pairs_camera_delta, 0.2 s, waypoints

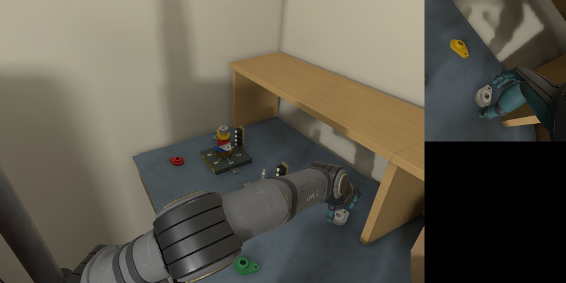R 317 172 712, 13 79 60, 81 -43 40, 61, tips 13 2 105, 20 76 106, 6 76 106. Base. Camera 584, -4 -83 -55

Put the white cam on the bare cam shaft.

position x=+0 y=-1 z=+0 rotation rx=-2.9 ry=-1.8 rz=+3.9 grip=+7 thumb thumb_x=+0 thumb_y=-3 thumb_z=+0 index index_x=+0 index_y=+3 index_z=+0 middle middle_x=+0 middle_y=+4 middle_z=+0 | base forward=+0 left=+0 turn_left=-0.1
